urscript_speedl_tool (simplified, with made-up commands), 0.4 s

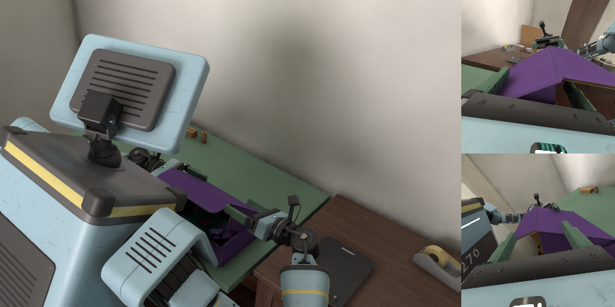R 65 794 916, -75 1 66, 62 35 71, 93. L -79 842 1051, 81 1 -58, -58 1 -81, 110. Base. Camera 1000, 3 56 83, 100 -5 0

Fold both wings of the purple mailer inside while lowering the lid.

right: speedl(in_tool([0.019, -0.012, 0.142, 0.02, -0.01, 0.11]), a=5)
right: rq_move(40)
left: speedl(in_tool([0.000, 0.000, 0.000, 0.00, 0.00, 0.00]), a=5)
left: rq_move(0)
set_base([0.000, 0.000, 0.000])
